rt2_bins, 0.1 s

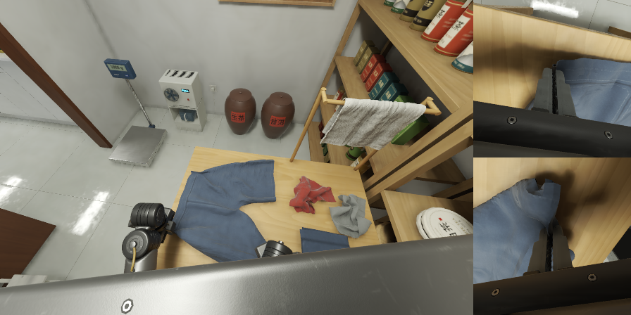R 160 -113 863, 0 1 -100, -96 -29 0, 4. L 315 243 860, 0 -1 -100, 96 -28 0, 3. Base. Head -6 54. Camera 122 -7 1600, 58 -6 -81, -10 -100 0

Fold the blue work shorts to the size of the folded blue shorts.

0 134 127 137 130 123 124 255 132 127 134 128 126 129 255 128 128 128 128 128
